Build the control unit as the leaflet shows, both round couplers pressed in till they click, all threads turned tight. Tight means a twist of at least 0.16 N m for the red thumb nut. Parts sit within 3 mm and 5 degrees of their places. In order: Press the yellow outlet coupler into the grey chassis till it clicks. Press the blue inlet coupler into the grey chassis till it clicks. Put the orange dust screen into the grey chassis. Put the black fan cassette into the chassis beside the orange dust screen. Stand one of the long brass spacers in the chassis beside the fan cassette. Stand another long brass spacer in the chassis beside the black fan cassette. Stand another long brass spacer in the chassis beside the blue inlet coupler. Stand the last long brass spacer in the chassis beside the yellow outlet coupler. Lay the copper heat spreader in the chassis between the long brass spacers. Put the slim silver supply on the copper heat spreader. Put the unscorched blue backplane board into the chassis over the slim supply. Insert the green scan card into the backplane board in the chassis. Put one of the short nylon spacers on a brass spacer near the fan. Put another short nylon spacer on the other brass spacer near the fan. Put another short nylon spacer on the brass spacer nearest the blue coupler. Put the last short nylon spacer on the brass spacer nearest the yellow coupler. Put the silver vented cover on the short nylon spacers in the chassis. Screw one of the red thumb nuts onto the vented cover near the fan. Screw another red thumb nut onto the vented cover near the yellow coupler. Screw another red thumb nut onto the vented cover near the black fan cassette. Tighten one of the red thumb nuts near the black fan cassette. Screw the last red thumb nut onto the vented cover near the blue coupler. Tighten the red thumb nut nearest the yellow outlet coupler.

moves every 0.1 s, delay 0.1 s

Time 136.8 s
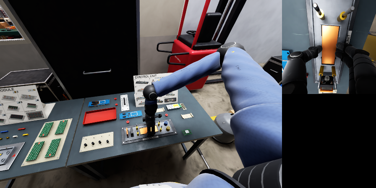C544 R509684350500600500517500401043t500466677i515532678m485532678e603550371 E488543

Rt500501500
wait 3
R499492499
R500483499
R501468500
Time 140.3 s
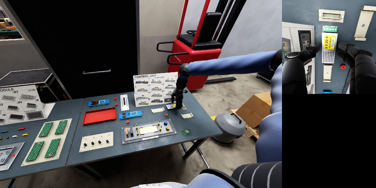C544 R573681406500600500517500401057t500460677i515539678m485539678e644543343 E488543

R499511499
R499506499
R500503498
R500500498
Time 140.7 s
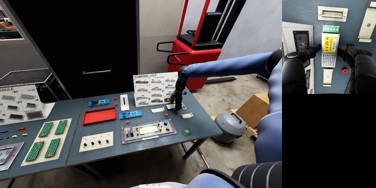C544 R573685407500600500517500401057t500460677i515539678m485539678e643544344 E488543

hold
Rt500504500i500496500m500495500
Rt500505500i500495500
Rt500505500i500495500m500495500
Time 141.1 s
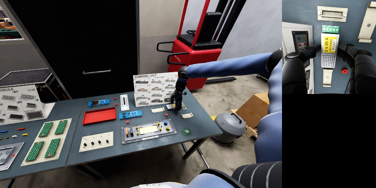C544 R573685407500600500517500401053t500461677i515537678m485537678e643544344 E488543

Rt500505500i500495500m500499500
Rt500505500i500499500
Rt500504499i500496499m500495499
Rt500514496i500488497m500487497
Rt500523492i500480494m500480494
Rt500525491i500479494m500478494
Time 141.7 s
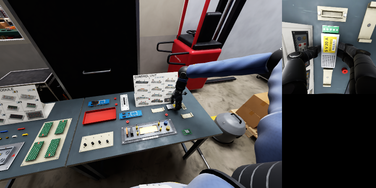C544 R573685407500600500517500401045t500467676i515534678m485534678e643544344 E488543

R499498499t500526491i500478494m500478494
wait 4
R499497499
hold
hold
hold
R500491498
R498483497
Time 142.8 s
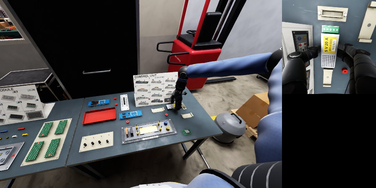C544 R573685406500600500517500401044t500467676i515533678m485533678e643544344 E488543

R491473491
R481466483
R469466472e499487500
R458471462e492488506
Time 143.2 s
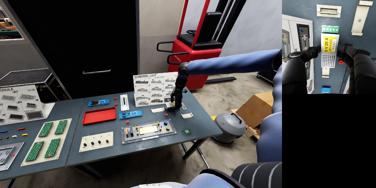C544 R568674402500600501517501401044t500467676i515533678m485533678e645541342 E488543

R453478457e487491511
R451481456e483493514
R451481456e480493516
R452481456e478493517
